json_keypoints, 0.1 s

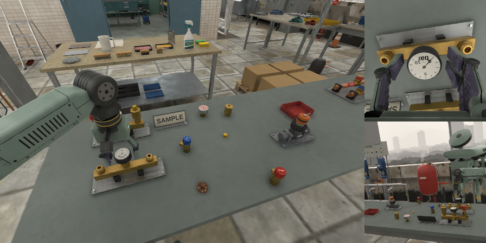R 593 137 111, 0 0 -100, -3 100 0, 75. Base. Head -7 40. Camera 240 -11 537, 76 -10 -65, -13 -99 0
{"arm": {"points": [593.1, 137.5, 231.4, 594.3, 89.4, 111.7, 591.9, 184.5, 111.2]}, "base": [0.0, 0.0, 0.000], "head": [-0.126, 0.702]}

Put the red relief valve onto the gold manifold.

{"arm": {"points": [593.1, 137.5, 235.9, 595.2, 89.4, 116.2, 591.1, 184.4, 115.7]}, "head": [-0.124, 0.702]}
